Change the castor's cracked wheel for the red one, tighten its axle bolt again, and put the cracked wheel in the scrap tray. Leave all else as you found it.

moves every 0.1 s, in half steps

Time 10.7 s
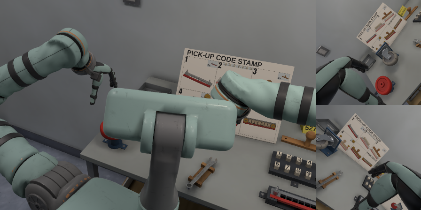C537 R547632397500600500549500587081t513490603i518589604m503590605e599584336 L463629430500600500451500413081t513510603i518411604m503410605e389620394

R502498496 L500496496
E490498
E464493
R500496498 E431486
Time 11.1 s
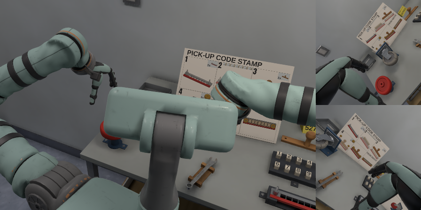C537 R547632397500600500549500587081t513490603i518589604m503590605e599584336 L463629430500600500451500413081t513510603i518411604m503410605e389621394

E404480
E392477
E400479
E427485
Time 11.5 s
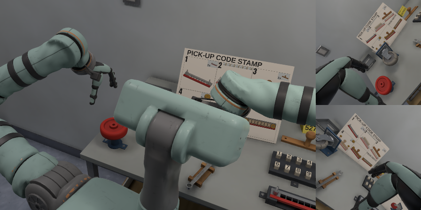C537 R547632397500600500549500587081t513490603i518589604m503590605e599584336 L463629430500600500451500413081t513510603i518411604m503410605e389621394

hold
hold
hold
hold
hold
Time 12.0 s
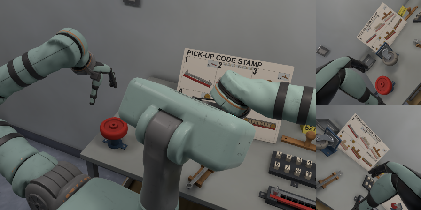C537 R547632397500600500549500587081t513490603i518589604m503590605e599584336 L463629430500600500451500413081t513510603i518411604m503410605e389621394

hold
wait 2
R498500494499502506500
R492502494499504514500e504504499
R484504493496506521500e505500496
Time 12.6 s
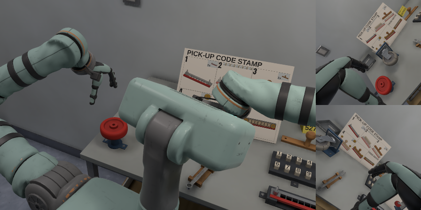C537 R546633397493600499551505586081t513490603i518589604m503590605e600584336 L463629430500600500451500413081t513510603i518411604m503410605e389621394

R476506489496510529500e505502496
R469506487495516541500e509506495
R459502485489520550500e512506493
R452496482487526560500e514508491
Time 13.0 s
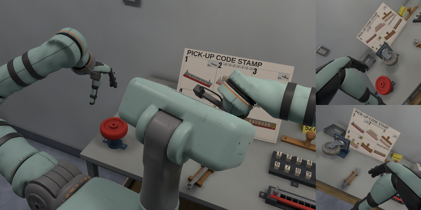C537 R536634394461592496556528578081t513490603i518589604m503590605e601585335 L463629430500600500451500413081t513510603i518411604m503410605e389620394

R445488483482534569500e517510489
R440476484477540579500e517510489
R439462488470548587500e520510486
R442446493464556594500e521512485
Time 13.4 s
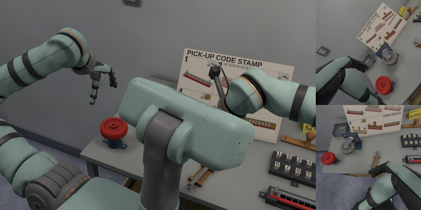C537 R521627392415552503547573549081t513490603i518589604m503590605e605586332 L463629430500600500451500413081t513510603i518411604m503410605e389620394

R451428504454564602500e523516484
R466412515444570608500e523518484
R487402529435572613500e523516481
R513398544427574616500e523516481
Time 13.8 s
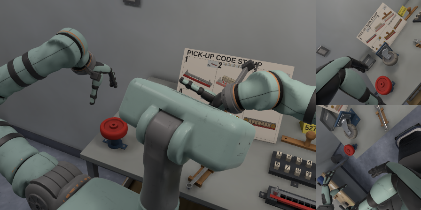C537 R515606399412487546484599497081t513490603i518589604m503590605e609588328 L463629430500600500451500413081t513510603i518411604m503410605e389621394

R541404557420576623500e525518480
R570416564415576629500
R596434566413574631500
R617458564413570633500
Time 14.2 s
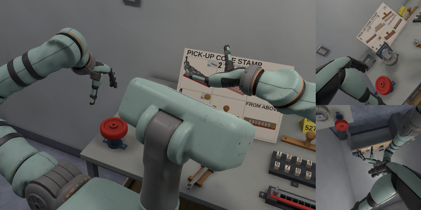C537 R534589415478480596406529484081t513490603i518589604m503590605e613591323 L463629430500600500451500413081t513510603i518411604m503410605e389621394

R632484557418570634500
R643506546427572629500
R649526530440574616500e523528481
R651544514447574603500e524534483
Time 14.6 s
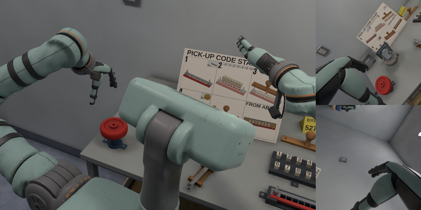C537 R567594424525536590427446542081t513490603i518589604m503590605e618595318 L463629430500600500451500413081t513510603i518411604m503410605e389621394

R641564493450572590500e522532482
R625576473450570577500e519528482
R604580456451566569500e514524486
R582582446451560561500e514522483 L500498497
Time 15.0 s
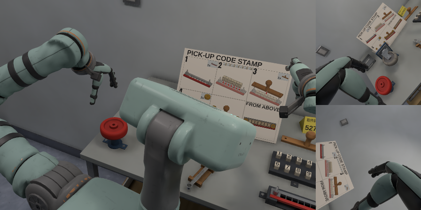C537 R592613417527581553494447584081t513490603i518589604m503590605e622602313 L464629430500600500451500413081t513510603i518411604m503410605e389621394

R566576438454552551500e511520485
R550566435456546541500e510516484
R536556437461538534500e507514489
R526544440466532528500e505512493
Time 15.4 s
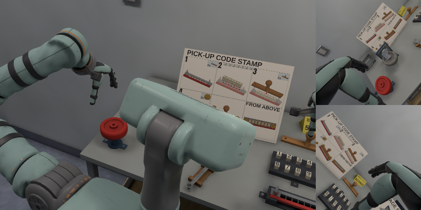C537 R602628403511598519535478591081t513490603i518589604m503590605e625606309 L464629430500600500451500413081t513510603i518411604m503410605e389621394

R518534446471526521500e503508495
R513526456474520516500e503508497
R509516467480514511500e503508500
R505510478488508507500
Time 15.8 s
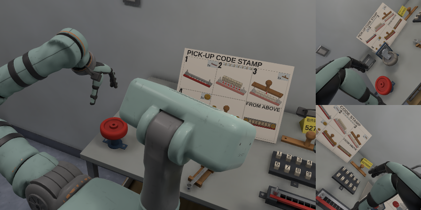C537 R604634394501600502548498588081t513490603i518589604m503590605e626608307 L464629430500600500451500413081t513510603i518411604m503410605e389621394

R503504487493504504500
hold
hold
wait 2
R499496496
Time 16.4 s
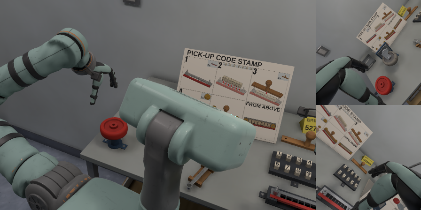C537 R604634393500600500549500587081t513490603i518589604m503590605e626608307 L464629430500600500451500413081t513510603i518411604m503410605e389621394

hold
R499496496
hold
hold
hold
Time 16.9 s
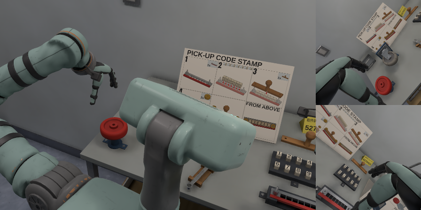C537 R604634393500600500549500587081t513490603i518589604m503590605e625608307 L464629430500600500451500413081t513510603i518411604m503410605e389621394

B500504501
B499512502
B497522503
B496532504
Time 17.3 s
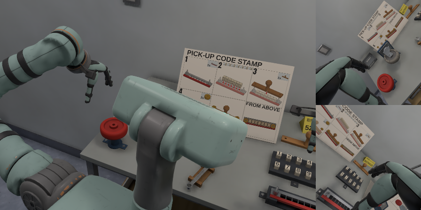C537 R599635396499600500548500587081t513490603i518589604m503590605e621608310 L458628432499600500451500413081t513510603i518411604m503410605e383621395

B495541505
B494548506
B493554508
B492560509
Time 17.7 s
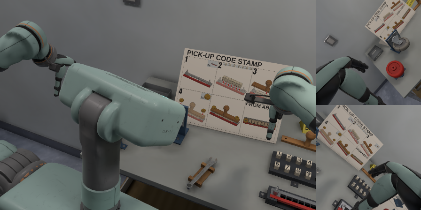C537 R575634407500600500546500589081t513490603i518589604m503590605e601607320 L433629440500600500453500412081t513510603i518411604m503410605e363621401

B491563509
B491565509
B492566509
B492566509
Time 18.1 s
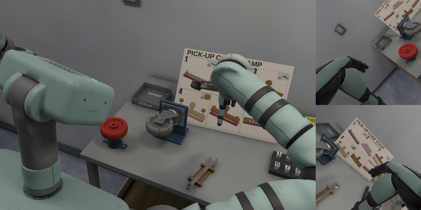C537 R545634419500600500544500590081t513490603i518589604m503590605e574608333 L402629449500600500456500410081t513510603i518411604m503410605e333621408

B492563509
B493559508
B493553507
B494546506
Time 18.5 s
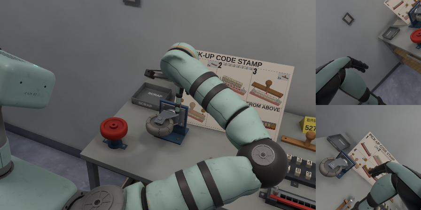C537 R518634430500600499542500591081t513490603i518589604m503590605e549608345 L375629457500600500458500409081t513510603i518411604m503410605e307620414

B495538505
B497529504
B498519503
B499509501
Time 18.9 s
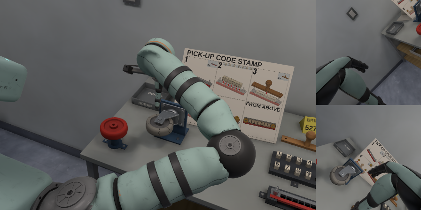C537 R506634435500600499541500591081t513490603i518589604m503590605e537608351 L363629460500600500459500409081t513510603i518411604m503410605e293620416

hold
hold
hold
hold
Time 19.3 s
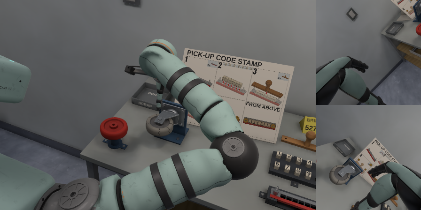C537 R508634434500600500541500591081t513490603i518589604m503590605e536608351 L364629459500600500459500409081t513510603i518411604m503410605e292620417

hold
hold
hold
hold
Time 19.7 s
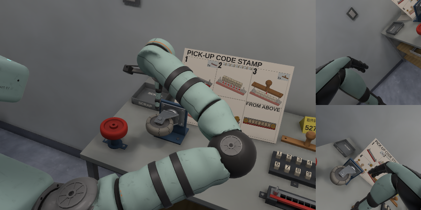C537 R507634435500600500541500591081t513490603i518589604m503590605e536608351 L363629459500600500459500409081t513510603i518411604m503410605e292621417

R502500496 L502498496
R502512499e502514506 L502510499e502512503
R501528502e505534511 L500528500e505532511
R499542503498500501500e508546512 L499542503498500501500e505550514
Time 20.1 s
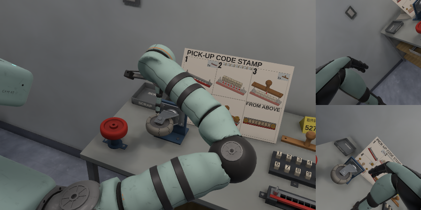C537 R507639435500600499541501591081t513490603i518589604m503590605e537611352 L364634460500600500459500409081t513510603i518411604m503410605e292624418

R501550502e510550510 L502550503e504558517
R502546499e508548509 L502544499e504556517
R501536497e507542507 L501534497e503546512
R499530496e507540510 L499530496e505542511
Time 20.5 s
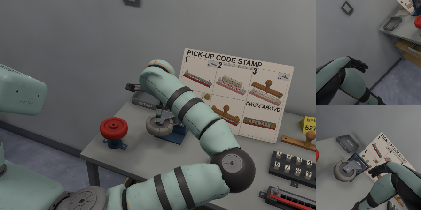C537 R508650436500600499541501591081t513490603i518589604m503590605e539621354 L364644460500600499459499409081t513510603i518411604m503410605e293637421

R498530497e507542510 L499532496e506546513
R498536497e508548512 L498536497e506552515
R501534497e508546512 L499534498e506550515
R499528496e507540510 L499528496e505542511
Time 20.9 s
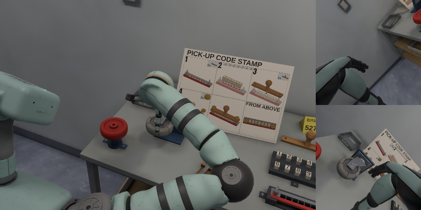C537 R507658436500600499541501591081t513490603i518589604m503590605e540631355 L364652460500600499459499409081t513510603i518411604m503410605e294648424

R498518494e507538510 L499520491e506538513
R497504492502500499500e504530509 L496508491502500499500e507528510
R498494494 L498496494
hold
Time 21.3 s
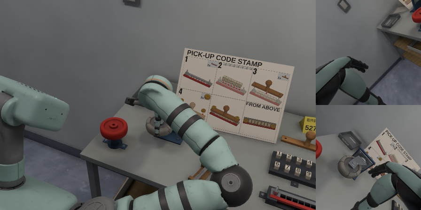C537 R507659435500600500541500591081t513490603i518589604m503590605e541637356 L364654460500600500459500409081t513510603i518411604m503410605e295654425

hold
hold
hold
B495500500
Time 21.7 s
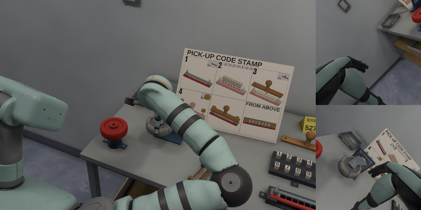C537 R507659435500600500541500591081t513490603i518589604m503590605e541637356 L364654459500600500459500409081t513510603i518411604m503410605e295654425

B484500500
L496496491 B475500500
B475500500
B486500500
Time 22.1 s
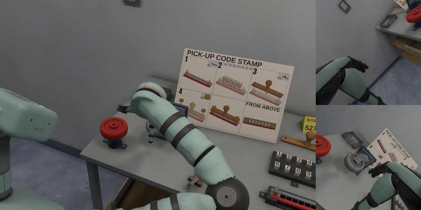C537 R502658424501600500541499591081t513490603i518589604m503590605e538636348 L359653449501600501459501409081t513510603i518411604m503410605e291654417

hold
hold
hold
hold
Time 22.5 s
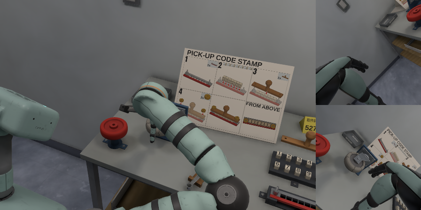C537 R504660427500600499541501591081t513490603i518589604m503590605e537637348 L360655452500600499459499409081t513510603i518411604m503410605e291654417

hold
hold
hold
hold
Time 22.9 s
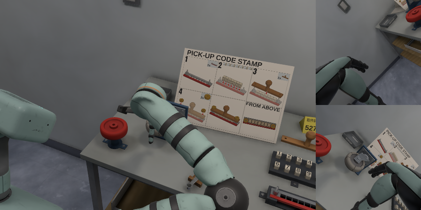C537 R503659426500600500541500591081t513490603i518589604m503590605e537637347 L359654450500600500459500409081t513510603i518411604m503410605e291654416

hold
R507498496500512500500t500502501i500498501m500498500 L513498501500508500500
R514498495500526500500t500507501i500493501m500492500 L529500504500516500500
R522502497500540500500t500511501i500489501m500488500 L551502511500528500500
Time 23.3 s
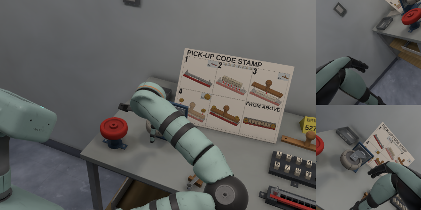C537 R505660426500600499553501585077t513494604i518584606m503585605e537636348 L364655452500600499451499413081t513510603i518411604m503410605e292652417

R530506499500550500500t500513500i500488500m500488500 L573504518502540499500
R536506500502556499500t500512500i500489500m500488500 L587508525502548499500
R535506498502558499500t500512500i500489500m500488500 L593508526502552499500
R532508498499560498500t500514500i500488500m500488500 L595506525501554497500
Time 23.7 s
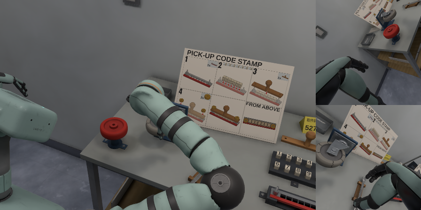C537 R513662426499600500584501555047t513510605i518569606m503569605e535632351 L384657458499600499423499436081t513510603i518411604m503410605e299640421

R532508498499560498500t500513500i500489500m500488500 L595508525501554497500
R529510497502558499500t500504500i500498500m500499500 L587508525502548496500
R529512497502558499500t501515497i500490498m500495499e477466523 L578506522502542496500
R528512498500558500500t500502500i500496500m500496500e468454524 L558504514501532497500
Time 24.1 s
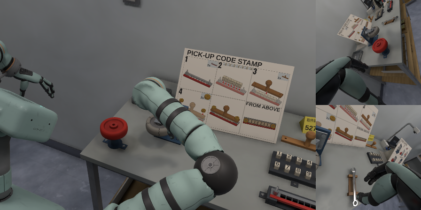C537 R520665426499600500599501512024t513523604i518558605m503561605e531626355 L402658464499600500406499466081t513510603i518411604m503410605e313624425

R529514497499558498500t500507498i500494499m500496499e464452525 L534502508501520497500
R542530498499558498500t502518494i499487496m500492498e467464527 L516498502501510497500
R558550500502556499500t500497501i500501500m500499500e479484529
R565572499502556499500e479494541 L501498497
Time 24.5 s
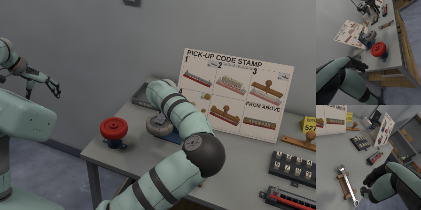C537 R530674426499600500595501468013t514529603i517553604m503556604e525618360 L405659464500600500404500473081t513510603i518411604m503410605e317622427

R565588497499556498500e474498554
R558586497499550498500e471502561
R545578499502540499500e476512557
R523558499502522499500e489518541
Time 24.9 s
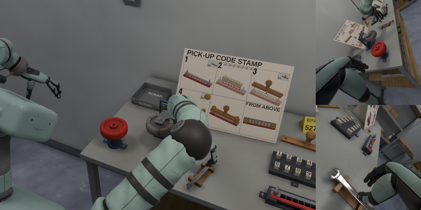C537 R542693426500600499578500438024t513521605i518558605m503558605e519618371 L405659464500600500404500473081t513510603i518411604m503410605e317622427

R508540497e502520521
R499518496e502512511
R499506496
R499498498
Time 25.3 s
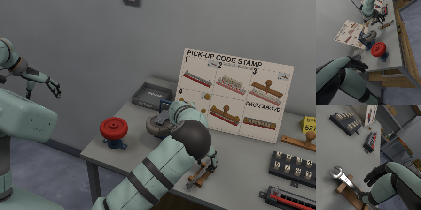C537 R543697426500600500578500437024t513521605i518558605m503558605e519620374 L405659464500600500404500473081t513510603i518411604m503410605e317622427

hold
L499498498
hold
L498496497
L497494495
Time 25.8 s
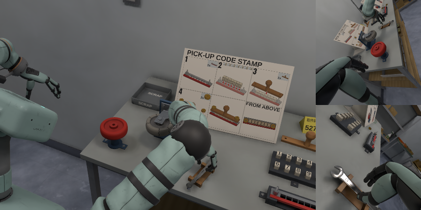C537 R542697426500600500578500437024t513521605i518558605m503558605e519620374 L405659464500600500404500473081t513510603i518411604m503410605e317622427

hold
hold
hold
R499508496500502500500
R500518493500504500500e498508511
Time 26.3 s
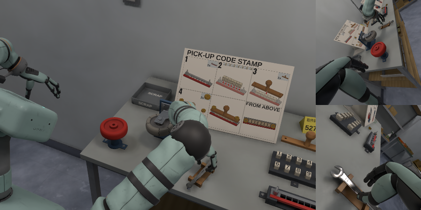C537 R542698426500600500578500437024t513521605i518558605m503558605e519621374 L405658464500600500404500473081t513510603i518411604m503410605e317622427

R501524494e496508515
R499524496e497510514
R498520497e499512513
R501514497e500510510
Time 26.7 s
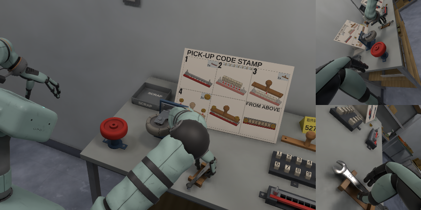C537 R542703426500600500577500436024t513521605i518558605m503558605e519622376 L405659464500600500404500473081t513510603i518411604m503410605e317622427

R501506497
hold
hold
hold
Rt500504500i500499500m500498500
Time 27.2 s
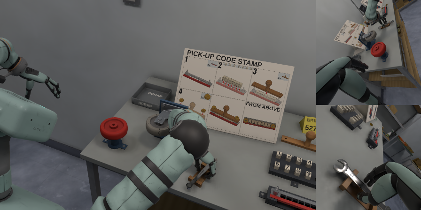C537 R543704426500600500577500436024t513521605i518558605m503558605e519622376 L405659464500600500404500473081t513510603i518411604m503410605e317622427

Rt500506500i500497500m500496500
hold
Rt500505500i500496501m500496501
Rt500505500i500496501m500496501
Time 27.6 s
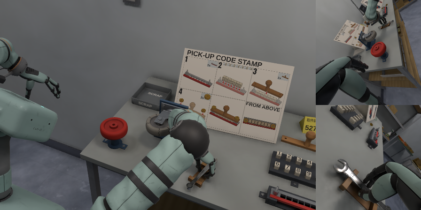C537 R543704426500600500577500436015t513526605i518555605m503554605e519623376 L405659464500600500404500473081t513510603i518411604m503410605e317622427

Rt500505500i500495500m500495500
Rt500500499i500493499m500494499
Rt500502499i500497499m500498499
Rt500510497i500495498m500498498
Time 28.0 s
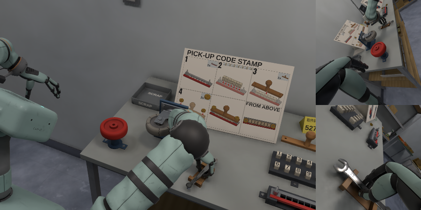C537 R543704426500600500577500436011t513526605i518550606m503550606e519623376 L405659464500600500404500473081t513510603i518411604m503410605e317622427

Rt501517494i500493497m500497498
Rt502520493i499490497m500495498
Rt501514495i499491497m500495498
Rt501508497
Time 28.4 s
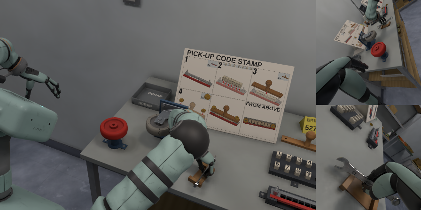C537 R543705426500600500577500436000t513540601i517545604m503546604e519623376 L405659464500600500404500473081t513510603i518411604m503410605e317622427

R499490498t501505498
R499484498
Rt502505498m500498500
hold
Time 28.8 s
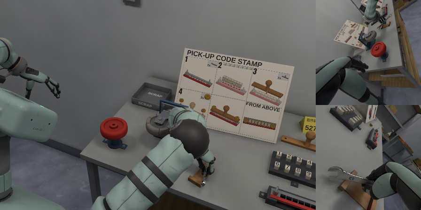C537 R542703426500600500577500436000t512541601i517545604m503546603e519622376 L405658464500600500404500473081t513510603i518411604m503410605e317622427

R501494497t502506498i500494498
hold
R499496498m501498499
Rt502506498i499494498
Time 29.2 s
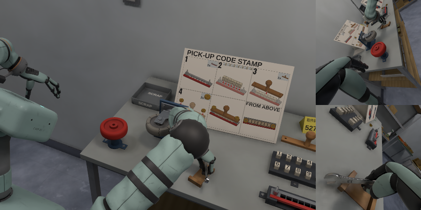C537 R543703426500600500577500436000t512542601i518543604m503545604e519622376 L405659464500600500404500473081t513510603i518411604m503410605e317622427

Rm500497499
hold
Rt502506497i500494497
Ri500493497
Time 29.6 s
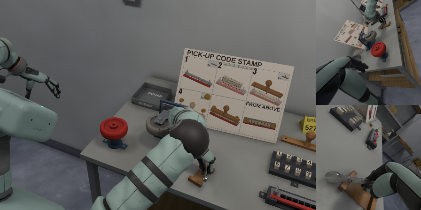C537 R543703426500600500577500436000t512542601i517543604m503545604e519622376 L405659464500600500404500473081t513510603i518411604m503410605e317622427

hold
Rm501497499
R498498497
R498500497
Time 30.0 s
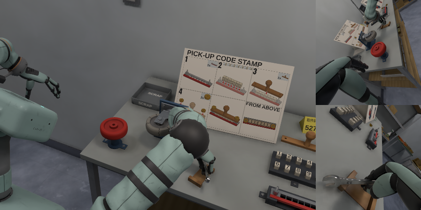C537 R542703426500600500577500436000t511542601i518542604m504545604e519622376 L405659464500600500404500473081t513510603i518411604m503410605e317622427

hold
hold
hold
Rt501503499i499497499m500498499
Rt499500500i500499500m500499500
